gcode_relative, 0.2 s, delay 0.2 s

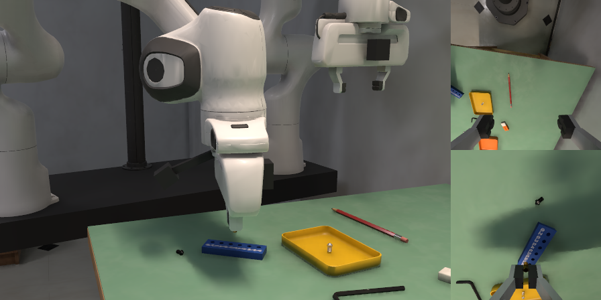R 649 -127 58, 1 0 -100, -93 37 -1, 6. L 542 197 225, 0 0 -100, 0 100 0, 80. Camera 1219 -450 294, -86 47 -21, 48 88 0

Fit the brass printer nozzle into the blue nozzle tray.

T1 G91 G1 X-3.0 Y0.9 Z-8.9 A0.0 B0.0 C0.0 S0.0
T2 G91 G1 X-0.1 Y0.0 Z0.0
